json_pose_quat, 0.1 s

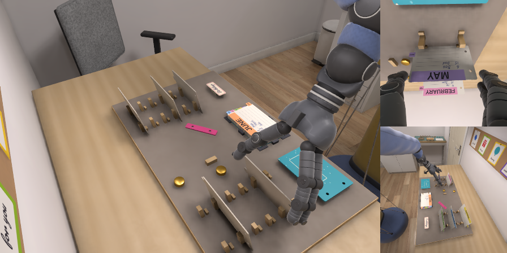R 863 90 104, 60 3 -80, 5 100 8, 152, tips 0 -94 175, 15 92 178, -15 93 177. Base. Camera 1160 328 571, -35 -66 -67, -87 50 -3
{"arm": {"position": [0.863, 0.090, 0.104], "rotation": [0.313, 0.036, 0.949, 0.029], "gripper": 0.152, "thumb": [0.000, -0.094, 0.175], "index": [0.015, 0.092, 0.178], "middle": [-0.015, 0.093, 0.177]}, "base": [0.000, 0.000, 0.000]}

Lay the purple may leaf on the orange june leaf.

{"arm": {"position": [0.864, 0.090, 0.094], "rotation": [0.313, 0.035, 0.949, 0.030], "thumb": [0.000, -0.090, 0.176], "index": [0.015, 0.088, 0.178], "middle": [-0.015, 0.088, 0.178]}}
